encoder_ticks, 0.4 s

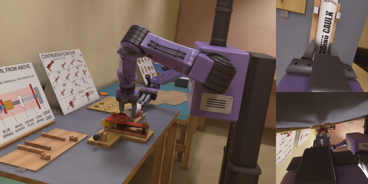R joints 109 101 37 79 14 -104 87, 330 -467 45, 18 92 -34, -98 19 0, 12. L joints 107 -11 58 85 -45 -41 -13, 379 -208 52, -8 -41 -91, -98 19 0, 48. Torso joints 769. Base. Camera 228 1367 492, 7 -98 -21, -99 -10 12
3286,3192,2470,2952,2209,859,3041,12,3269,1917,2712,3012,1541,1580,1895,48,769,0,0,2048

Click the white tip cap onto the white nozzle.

3286,3193,2471,2959,2204,867,3040,0,3268,1916,2712,3011,1541,1579,1895,38,769,0,0,2048
